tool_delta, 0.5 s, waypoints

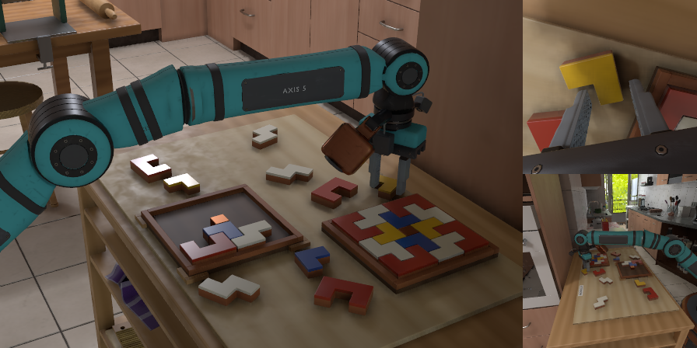R 228 667 1219, 0 100 0, 83 0 -56, 41. Camera 704, 0 47 88, 100 0 0

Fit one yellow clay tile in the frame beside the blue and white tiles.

R500500503500500500477
